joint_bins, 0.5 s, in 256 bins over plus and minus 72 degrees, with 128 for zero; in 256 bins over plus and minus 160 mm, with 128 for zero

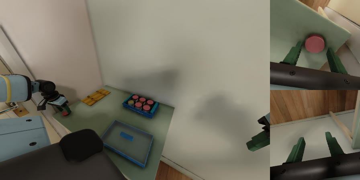R joints 125 33 -76 103 95 -102 57, 496 -128 542, 14 4 -99, -24 97 0, 50. L joints 85 122 -86 99 103 -56 1, 201 711 357, 13 7 -99, -45 89 1, 59. Torso joints 406. Base. Head 41 32. Camera 181 59 802, 64 56 -53, 66 -75 0

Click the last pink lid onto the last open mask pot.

128 128 128 128 128 128 128 115 128 126 125 128 127 132 129 45 128 128 128 128 128 128
